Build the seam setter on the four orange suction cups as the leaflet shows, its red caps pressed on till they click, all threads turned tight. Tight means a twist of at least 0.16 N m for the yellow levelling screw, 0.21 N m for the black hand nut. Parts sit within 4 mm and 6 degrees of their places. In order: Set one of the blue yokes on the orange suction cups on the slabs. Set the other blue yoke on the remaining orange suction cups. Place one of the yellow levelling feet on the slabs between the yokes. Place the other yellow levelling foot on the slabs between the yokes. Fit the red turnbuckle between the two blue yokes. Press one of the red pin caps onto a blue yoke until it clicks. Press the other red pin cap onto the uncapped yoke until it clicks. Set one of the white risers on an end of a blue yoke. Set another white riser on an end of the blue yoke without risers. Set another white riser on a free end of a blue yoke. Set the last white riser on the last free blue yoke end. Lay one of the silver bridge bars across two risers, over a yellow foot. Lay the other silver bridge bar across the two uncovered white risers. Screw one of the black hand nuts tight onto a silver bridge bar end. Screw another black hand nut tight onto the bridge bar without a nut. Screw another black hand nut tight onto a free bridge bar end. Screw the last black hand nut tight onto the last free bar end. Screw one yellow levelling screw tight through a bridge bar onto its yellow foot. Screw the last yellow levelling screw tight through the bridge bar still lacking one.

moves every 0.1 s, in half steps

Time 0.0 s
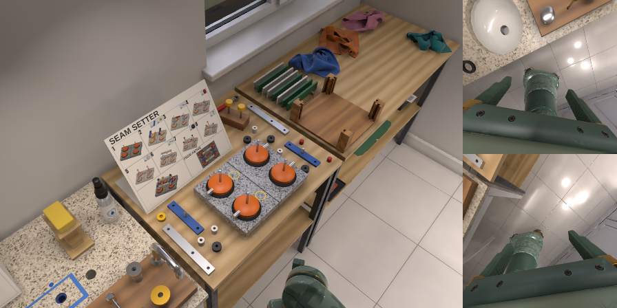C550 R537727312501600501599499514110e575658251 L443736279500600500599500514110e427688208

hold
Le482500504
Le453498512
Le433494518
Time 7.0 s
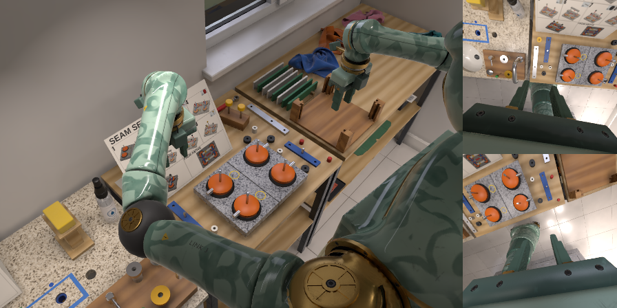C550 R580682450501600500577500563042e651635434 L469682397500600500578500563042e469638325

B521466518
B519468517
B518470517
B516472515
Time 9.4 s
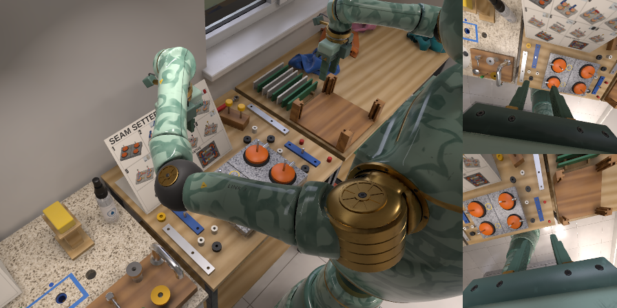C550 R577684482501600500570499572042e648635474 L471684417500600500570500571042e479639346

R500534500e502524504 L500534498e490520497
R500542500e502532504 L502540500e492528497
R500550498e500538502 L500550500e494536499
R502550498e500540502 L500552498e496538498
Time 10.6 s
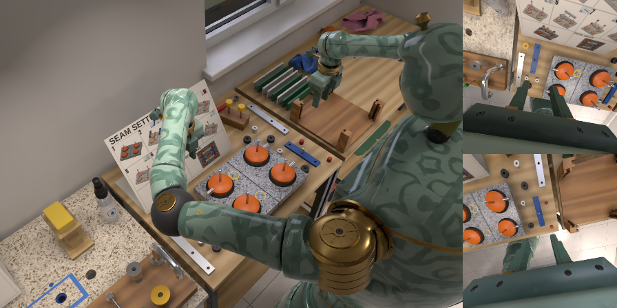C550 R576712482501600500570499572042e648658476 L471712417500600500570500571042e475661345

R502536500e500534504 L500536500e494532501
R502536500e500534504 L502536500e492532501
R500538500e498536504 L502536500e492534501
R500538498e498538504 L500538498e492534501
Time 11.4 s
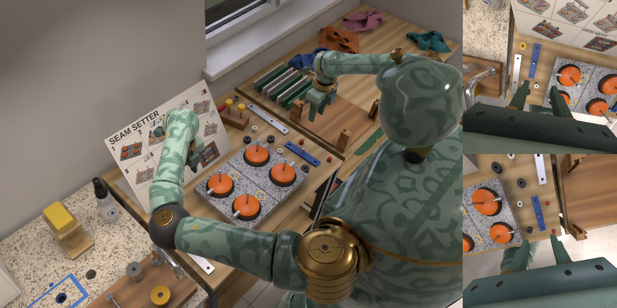C550 R576729483501600500570499572042e649674478 L471729418500600500570500571042e471675344

R500536498e499536506 L502536498e490532501
R500534500e499536506 L502534500e490530501
R502530500e501532506 L500530500e488526501
R502522500e501526506 L500520498e488518501
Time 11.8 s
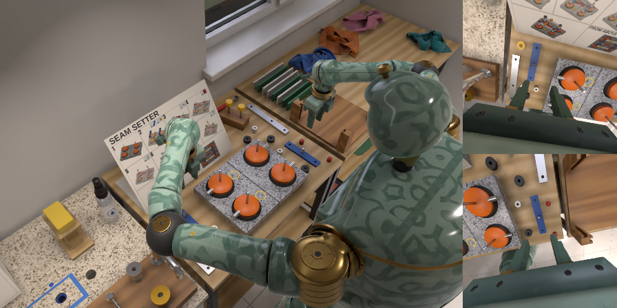C550 R576736482501600500570499572042e649682479 L471736418500600500570500571042e469682344

R500510498e500514504 L502510498e492506501
R500502498
hold
hold
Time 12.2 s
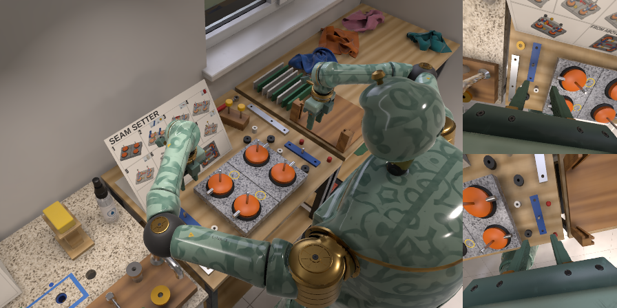C550 R576737482500600500570499572042e649683480 L471737417500600500570500571042e468683344

hold
L500500500
R502510504 L498510496
R507530511 L491530489
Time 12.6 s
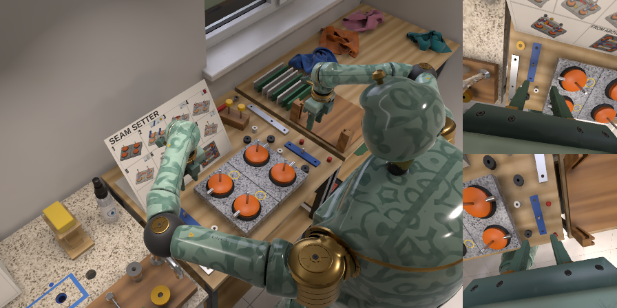C550 R577738483500600500570500572042e649684480 L471738417500600500570500571042e468683344

R509554515 L489556487
R507576513 L491576491
R505588508500500502500 L495588492
R502590504 L498590496
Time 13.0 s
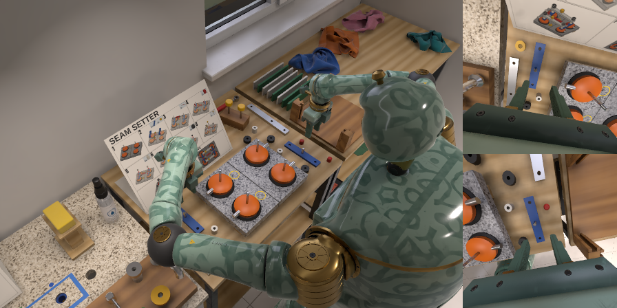C550 R578754486500600500570500572042e649689478 L469754415500600500570500571042e469692342

R502580500 L500580498500500500500
R502560498 L502560500
R502538498 L500538500
R500516500
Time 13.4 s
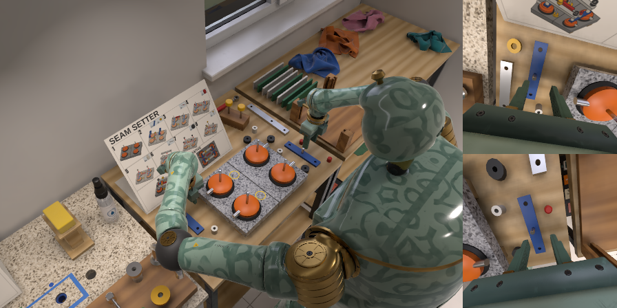C550 R578768486500600500570500572042e648695477 L469768415500600500570500571042e472699344

L502502498
hold
hold
hold
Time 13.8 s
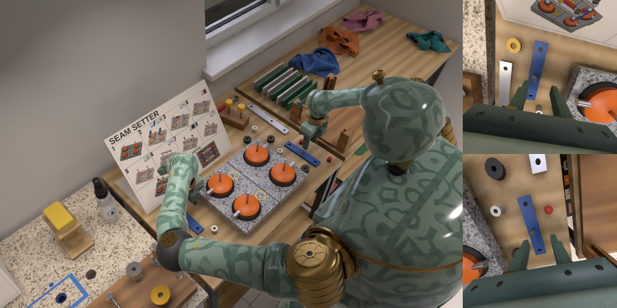C550 R578768486500600500570500572042e648695477 L469768415500600500570500571042e472699343

L489516495
L481536492500498500500
L485554491
L491558495
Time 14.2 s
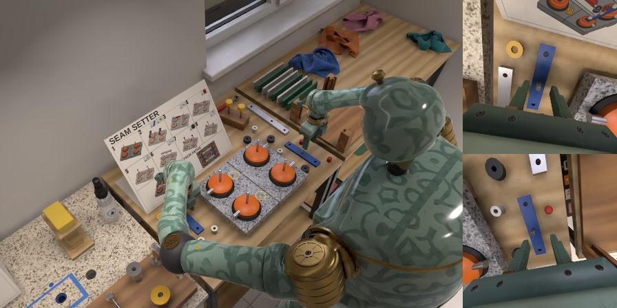C550 R578768486500600500570500572042e648695477 L466777414501600499570500572042e474703344

L496544496
L500526498
L502512500
hold
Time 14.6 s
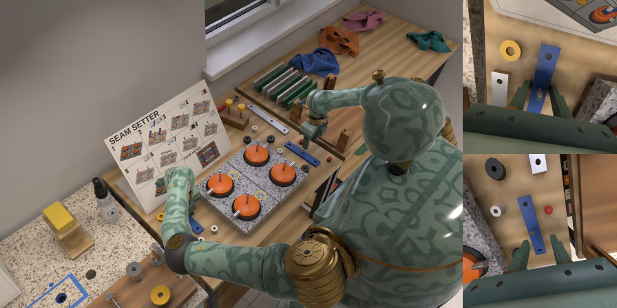C550 R578768486500600500570500572042e648695477 L466782413500600500570500572042e476706345

hold
L500498498500500500480
hold
hold
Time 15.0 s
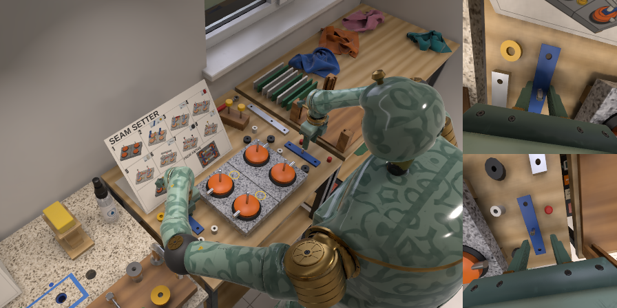C550 R578768486500600500570500572042e648695477 L466782413500600500570500572029e476706344

hold
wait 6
L500478500
L502454500
L504428500
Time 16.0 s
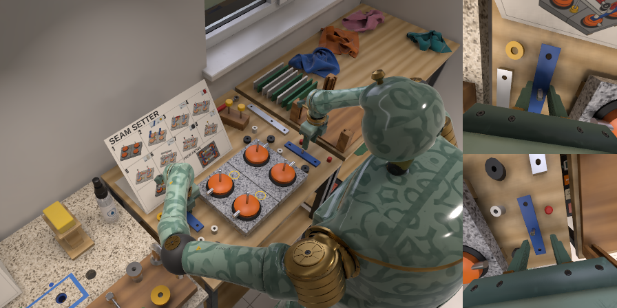C550 R578768486500600500570500572042e648695477 L466776413500600500570500572029e474704343

L508410501
L523408508
L543416514
L564430522
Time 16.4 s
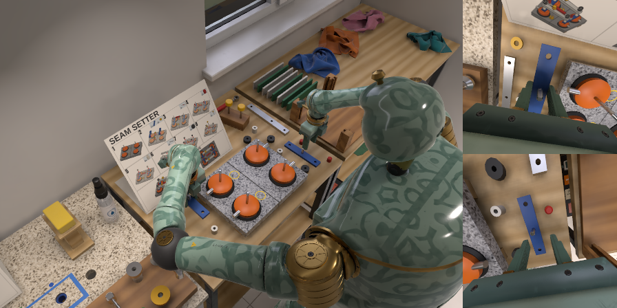C550 R578768486500600500570500572042e648695477 L473757416500600500569500572029e470695343

L577444527
L583452528
L585456528500502500500
L585456528
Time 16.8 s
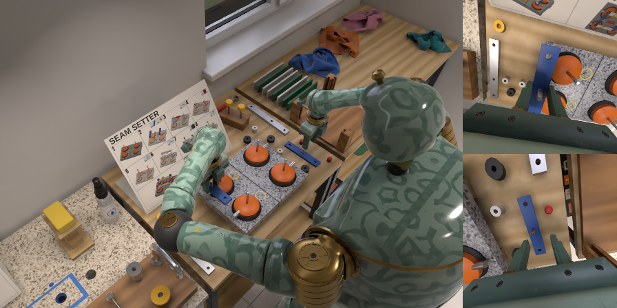C550 R578768486500600500570500572042e648695477 L490747422500600500570500571029e472689350

L585456528
L583460528
L577468527
L552492517500502498500
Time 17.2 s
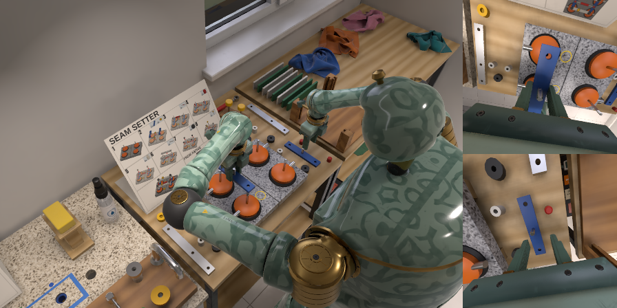C550 R578768486500600500570500572042e648695477 L508739428500600500570500571029e476683361

L525512508
L508514501
L500504500
hold
hold
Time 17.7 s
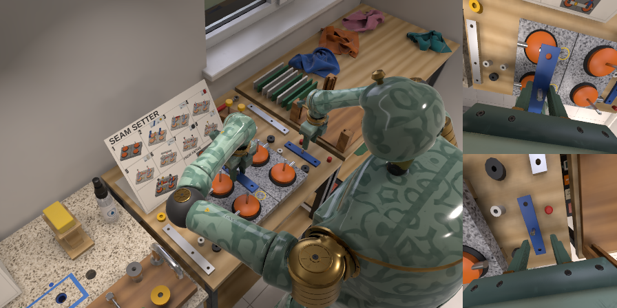C550 R578768486500600500570500572042e648695477 L509742428501600500571500571029e477685363

hold
L494502497498500502500
L487504495
L486504495498500502500
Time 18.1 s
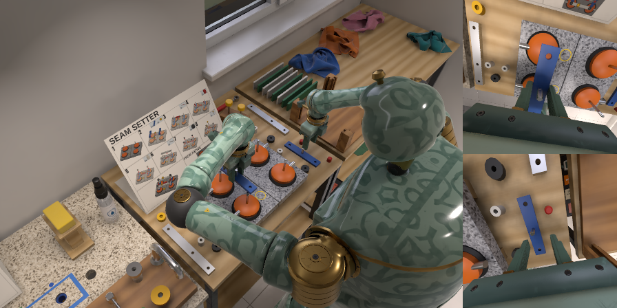C550 R578768486500600500570500572042e648695477 L508743428500600499571501571029e477685362

L486506495
L490512497498500500500
L498514498
L502508500
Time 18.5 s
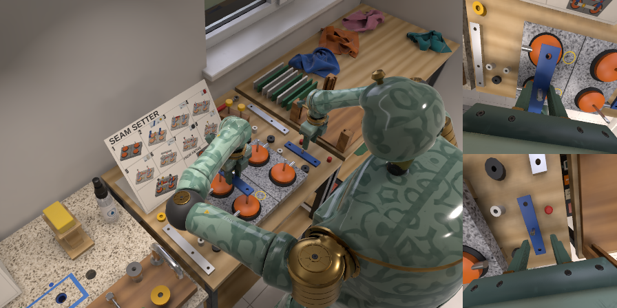C550 R578768486500600500570500572042e648695477 L506745427499600498571502571029e477686362

hold
L500498500
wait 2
L502506498500498500500
L502514498
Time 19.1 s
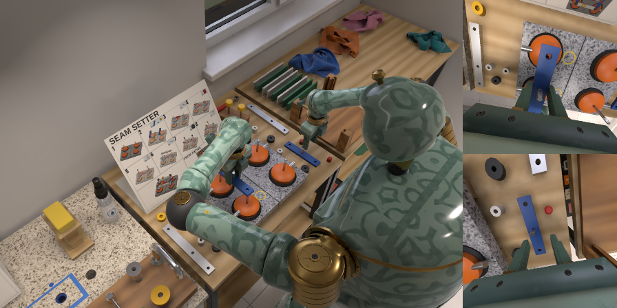C550 R578768486500600500570500572042e648695477 L506746428499600498570502571029e477687362

L502516498
L502518498
hold
hold
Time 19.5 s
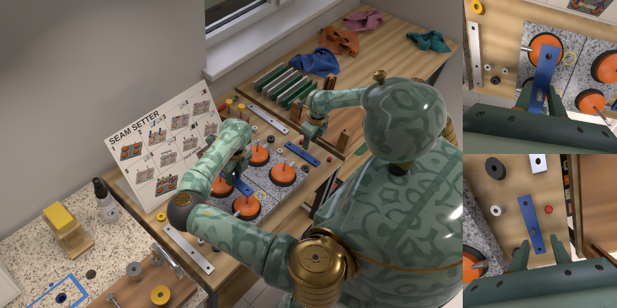C550 R578768486500600500570500572042e648695477 L506747427499600498570502571029e477687362

L504512496
R500500500 L504506496498498500500
L504504496
L504506496
